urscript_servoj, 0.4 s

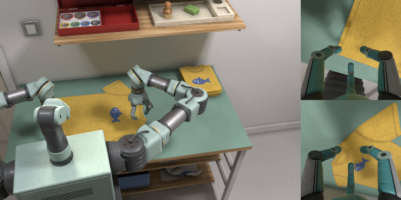R joints 84 61 -83 112 -129 113 113, 447 -330 890, 0 0 -100, 17 99 0, 54, tips 0 -36 146, 30 18 146, -30 18 146. L joints 86 24 -89 101 -129 110 1, 483 72 876, 0 0 -100, 76 -65 0, 53, tips 0 35 147, 30 -17 147, -30 -17 147. Torso joints 314. Base. Camera -563 -117 1993, 69 -19 -70, -25 -97 1
servoj([1.4606, 1.0675, -1.4538, 1.9463, -2.2593, 1.9657, 1.9696]) # right
rq_move(158) # right
set_thumb([0.000, -0.036, 0.146]) # right
set_index([0.030, 0.018, 0.146]) # right
set_middle([-0.030, 0.018, 0.146]) # right
servoj([1.5061, 0.4141, -1.5567, 1.7576, -2.2521, 1.9113, 0.0192]) # left
rq_move(159) # left
set_thumb([0.000, 0.035, 0.147]) # left
set_index([0.030, -0.017, 0.147]) # left
set_middle([-0.030, -0.017, 0.147]) # left
set_torso([0.314])
set_base([0.000, 0.000, 0.0000])

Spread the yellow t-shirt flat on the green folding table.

servoj([1.3506, 1.0255, -1.4604, 1.9396, -2.3033, 1.8668, 1.9985]) # right
rq_move(156) # right
set_index([0.031, 0.018, 0.146]) # right
set_middle([-0.031, 0.018, 0.146]) # right
servoj([1.4302, 0.4053, -1.5698, 1.7329, -2.3069, 1.8654, 0.1063]) # left
rq_move(156) # left
set_index([0.031, -0.018, 0.147]) # left
set_middle([-0.031, -0.018, 0.147]) # left
